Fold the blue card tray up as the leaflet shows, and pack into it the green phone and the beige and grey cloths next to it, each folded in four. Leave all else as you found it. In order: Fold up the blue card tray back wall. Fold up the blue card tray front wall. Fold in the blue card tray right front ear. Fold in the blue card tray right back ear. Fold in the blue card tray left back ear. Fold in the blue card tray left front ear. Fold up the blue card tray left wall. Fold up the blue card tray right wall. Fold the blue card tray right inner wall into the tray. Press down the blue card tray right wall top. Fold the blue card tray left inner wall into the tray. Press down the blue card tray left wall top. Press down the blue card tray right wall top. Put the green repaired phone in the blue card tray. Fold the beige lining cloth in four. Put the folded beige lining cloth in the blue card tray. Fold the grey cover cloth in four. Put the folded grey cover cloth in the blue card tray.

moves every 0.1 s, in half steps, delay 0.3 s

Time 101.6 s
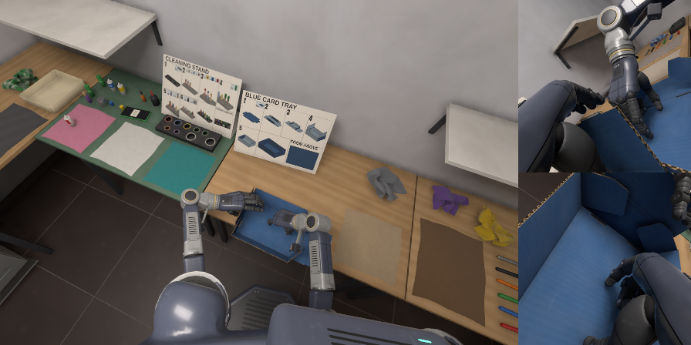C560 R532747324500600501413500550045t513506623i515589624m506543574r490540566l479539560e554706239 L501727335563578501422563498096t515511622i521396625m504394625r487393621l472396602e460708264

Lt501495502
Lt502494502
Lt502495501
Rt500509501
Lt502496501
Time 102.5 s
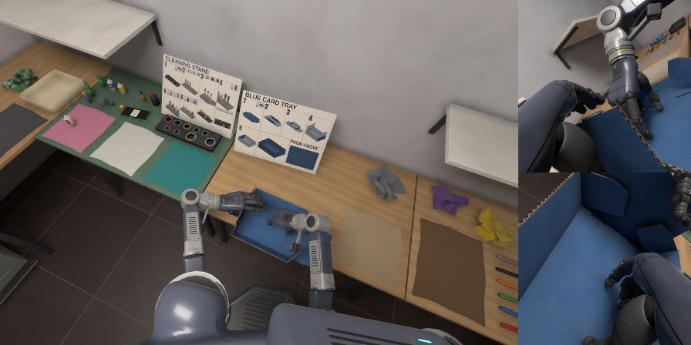C560 R532747325500600501414500550045t513506624i515589624m506543574r490540566l479539560e554706239 L501727335563578501422563498096t514512622i521396625m504394625r487393621l472396602e460708264

Lt503496501
hold
hold
L498500501499500498500
L489500501499500496500
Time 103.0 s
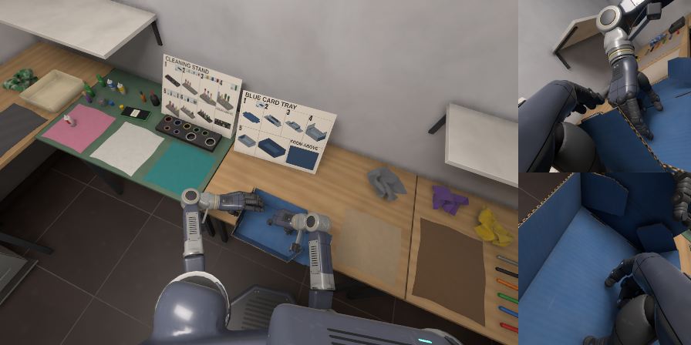C560 R532747325500600501414500550045t513506624i515589624m506543574r490540566l479539560e554706239 L501727335562578501422563498096t515512622i521396625m504394625r487393621l472396602e460708264

L480504504500500492500
L474506509500500492500t502497501
Rt500508500 L471510512500500492500
R503522497 L471512514498500491500
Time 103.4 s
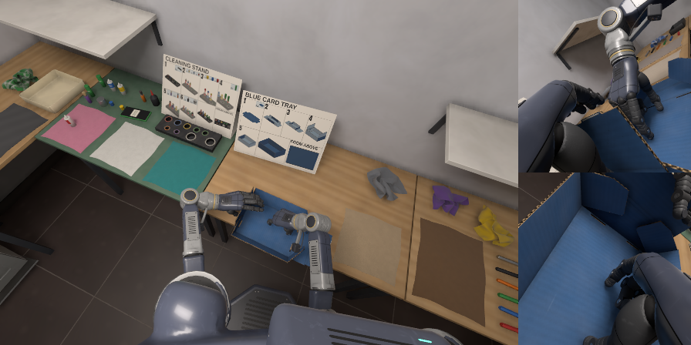C560 R532747325500600501414500550045t513506624i515589624m506543574r490540566l479539560e554706239 L500727335564577501423564499096t515511623i521396625m504394625r487393621l472396602e460708264

R503512497 L473500513
R503496497 L475482513499500502500
R502470499 L475464513501502511500t499501500
R502442499t502499498i500498498 L480448511501504519500t498504500e471484519
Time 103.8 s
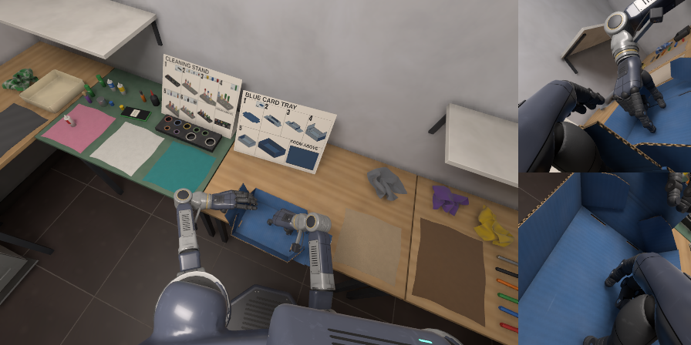C560 R532747324500600501414500550045t513507624i515589624m506543574r490540566l479539560e554706239 L494729338569572501428569499096t517508623i521396625m504394625r487393621l472396602e457706268

R505426491503504505500t502496500i500496500 L484430510503508526500
R507424483504506507500t502501500i501490500m500500498r500500498l500500498e490496499 L489422509501510530500t499503500
R520428468505510510500t501495497i500496492m500500501r500500501l499500500 L496434507501510532500
R533438453507514512500t500498493i500499492m500500501r500500501l500500501 L503454505501510532500t500498501i500499500m500502500r500502500l500501500e468470536
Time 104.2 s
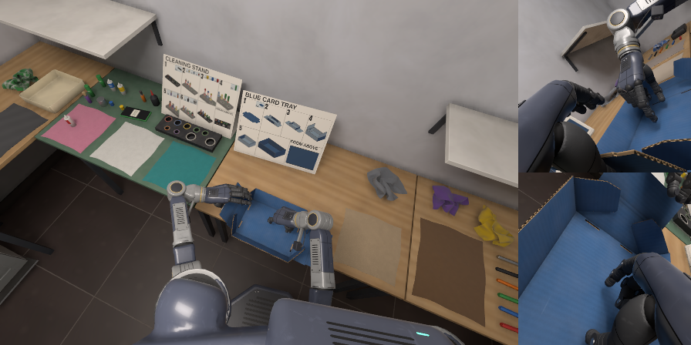C560 R532739325499600501414499550038t514513623i515588623m506543574r490540566l479539560e553706240 L488720341562579499421562501096t516511623i521396625m504394625r487393621l472396602e450703273

R546468443511516514500i499502492m500500501r500500501l500500501 L518478495503514530500t500498501e470474524
R551492442512518514500t499502491i500498492 L532496485506514529500t500496501i500503501m500504500r500504500l500502501e479482515
R550500450511518512500t500504491i501496492 L542506479505512525500t500495501i500503501m500501500r500503500e493492508
R548500458509516511500t501505492i501496494e666490429 L544510478504512520500t500485503i500508502m500503500
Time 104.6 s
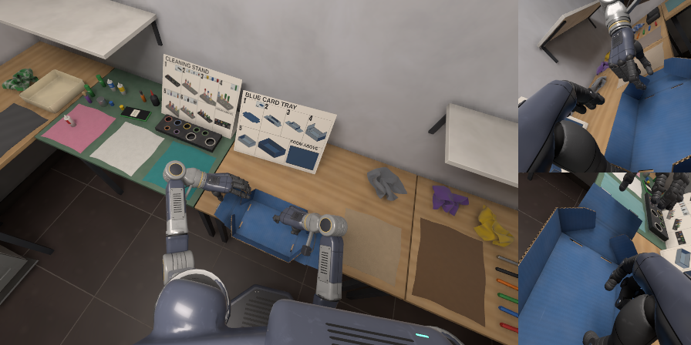C560 R536725319493600505418491556038t516510620i515582618m506543574r490540566l478539559e556707235 L486708343543590496410543507096t515512623i521396625m504394625r487394621l472397603e445698279

R546500458509514511500t500506498i500496499m500500499r500500499l500500499e637472426 L546512478503510518500t500496501i500501500m500501500r500503500l499500500
R552504447509516511500t500501499i500498499m499500500r500500499l501500500e615450403 L553518478502510520500t500502500m500502500
R559506436512518514500t500503499i500498499m500500499e602426383 L558526476505514525500t500501500i500499500m500502500r500504500l500501500
R559508436512520516500t501506498i501495498m500500498r500500498l500500498e578414379 L555544477506514523500t500488502i500507502m500505501
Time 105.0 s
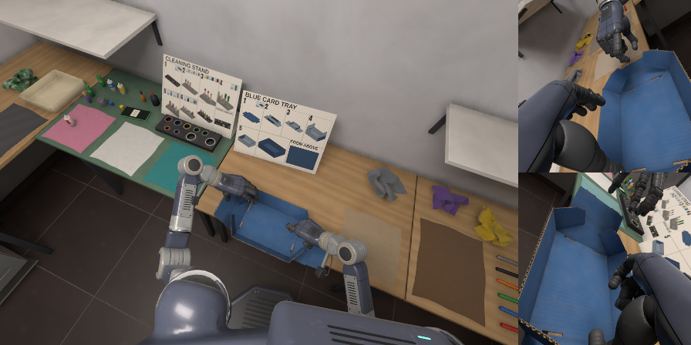C560 R548723307485597517428478566032t516514609i516579608m506543574r490540566l478539560e595708213 L495710339523597496405523519088t515502625i521401626m504397625r487398621l472401605e444696282

R553510443512520514500t500501498i500501500m500500501r500500501l500500501e550416396 L550566480506510516500t499499499i500504500m500505500r500502500l500499500
R544526453512518510500i500501500m500500501r500500501l500500501e541420420 L538582486503508511500i500501499r500501500
R537548459510514507500e547424449 L526590491503508509500i500498498
R533564466508512507500e526450470 L514582496t500499500i500499500m500502500
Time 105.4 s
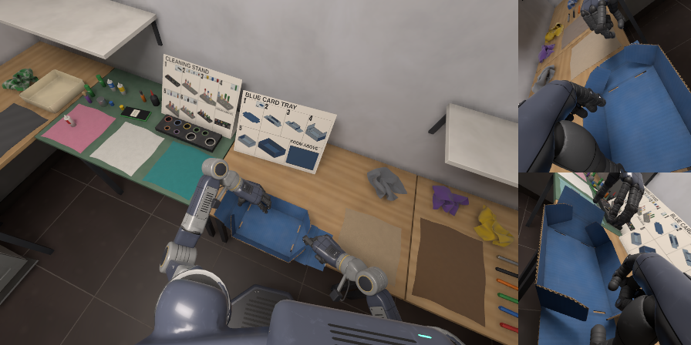C560 R558724296479594526440466572027t516518608i516576607m506543573r490540565l479539559e610695193 L505716335507600498404508527086t515501626i521401626m504400625r487401621l473405607e447696284

R528572475507512504500e466494467 L507568498t500501500i500500499m500499500
R518574482507510504500e410530465 L504556499i500501500m500499500
R505578491506506502500e399546482 L501544502m500499500
R499574502504502501500e427544507 L499534504
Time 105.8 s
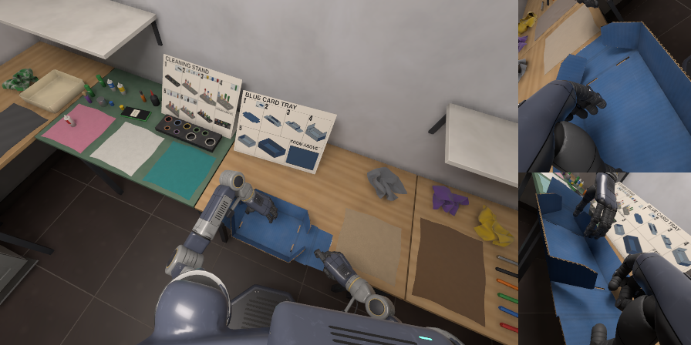C560 R568736287476590537452456576028t516517607i516577607m506543574r490540566l479539560e614680178 L511737333500600500405500532083t515502625i521403626m504404625r487402621l472402606e451701280

R495546517502500501500e472534523 L499526504
R491518531e504526528 L500524500
R489506536e515522532 L501522498
R488502532e515516527 L499528498
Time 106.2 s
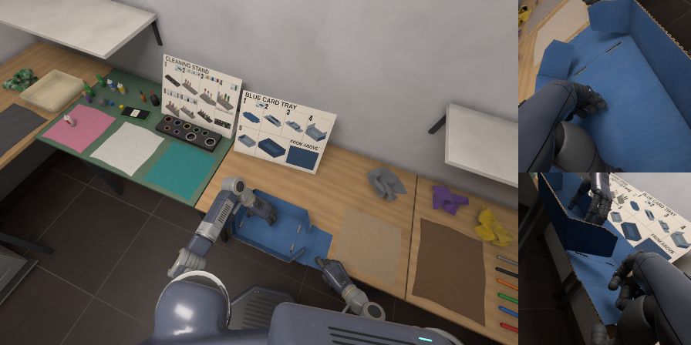C560 R569752286476588541456452576028t516517607i516577607m506543574r490540566l479539560e598689177 L511746334500600500405500532085t515503625i521404625m504403625r487402621l472402606e453701279

R492500519
L496528499t501498500i500499500m499497502
Lt501497500
hold
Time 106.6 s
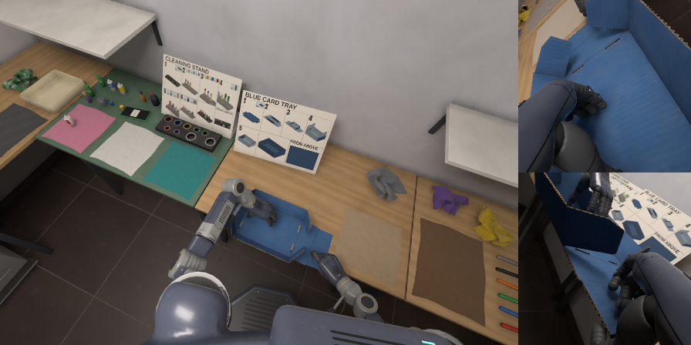C560 R567753293476588541456452576028t516517607i516577607m506543574r490540566l479539560e601693183 L512747334501600501405501532086t515505624i521404626m505405624r487402621l472402606e453701279

Lm499497502
Lt501496501m499496502
R500500506
Lm498496502
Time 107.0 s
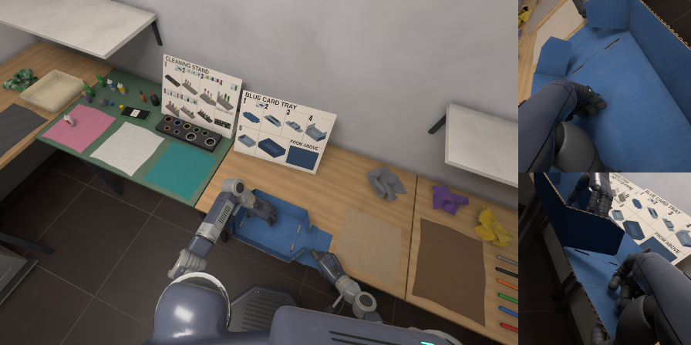C560 R567753293476588541456452576028t516517607i516577607m506543574r490540566l479539560e601693183 L512747334502600501405501532086t515505624i521404626m505405624r487402621l472402606e453701279

R499502504 Lt501495501
Lm498495502
Rt501500500 Li501499499
Lm498495502
R501498502 L498530499t502494501m498494503
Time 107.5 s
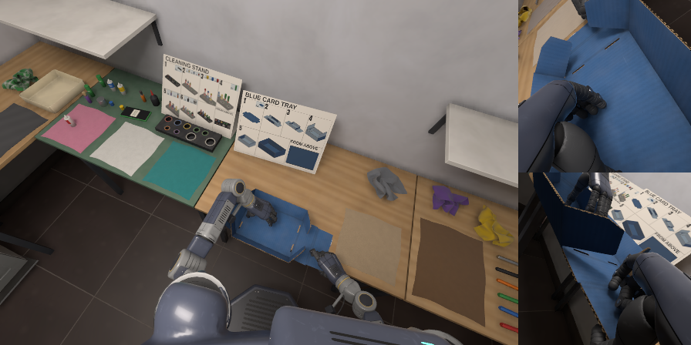C560 R567753294476588541456452576028t516517607i516577607m506543574r490540566l479539560e601693184 L512747334501600501405501533086t515505624i521403626m504404624r487402621l472402606e453701279

R506494502 L498532499i500500501
R508488500500498500500 L498534499
R504482501 L500536500
R503478505 Lt502494501
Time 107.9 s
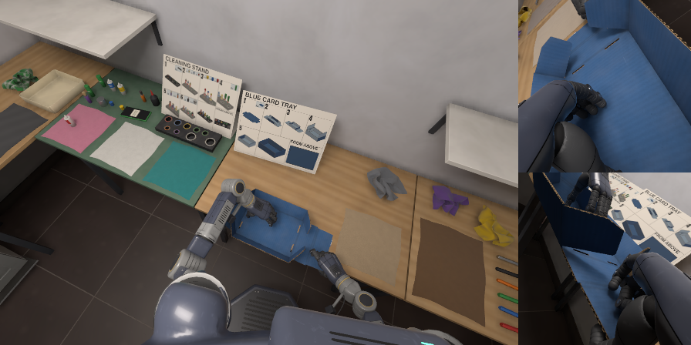C560 R567753294476588541456452576029t516517607i516577607m506543574r490540566l479539560e601693183 L512747334502600501405501533086t515504624i522402625m504404625r487402621l472402606e453701279

R504476507498498499500 Lm497493502
R503474511500494500500t499500500 Lt501493502
R503472518501492502500e520500510
R501468519505490504500e515502513
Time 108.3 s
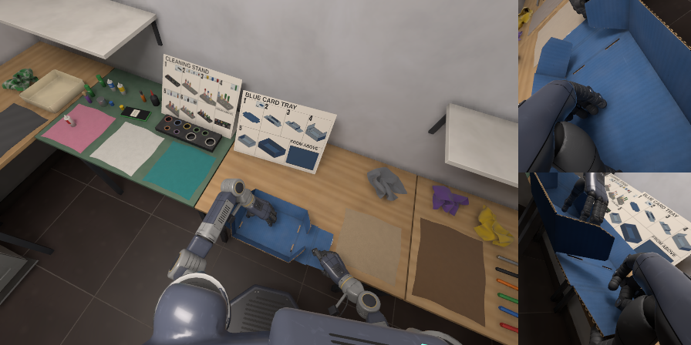C560 R568748293476588541455453576029t517517607i516577607m506543574r490540566l479539560e604691183 L512747334502600501406502533086t515504624i522403626m505404625r487402621l472402606e453701279

R497464518507488504500 Lt501493501m497492502
R495460517507486504500 Lt500495501m499498501
R492462519507486506500 Lt500491501i499503500m499501500
R488464519507488506500t500501499 Lt500487502i499505501m499503500
